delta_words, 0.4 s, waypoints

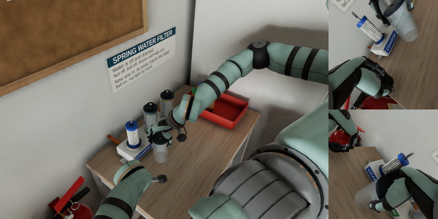R -23 584 518, 1 100 0, -94 1 35, 51, tips 13 8 105, 18 71 105, 3 72 105. L -112 632 382, 0 100 0, 43 0 -90, 21, tips 13 -22 104, 17 -56 105, 3 -55 104. Base. Camera 670, -1 64 77, 100 1 0

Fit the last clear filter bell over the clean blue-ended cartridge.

R left 4 up 39 away 2 close 16t502528495i499479497m500488499 L right 0 close 15t501479493i500517494m501506498 B500500500
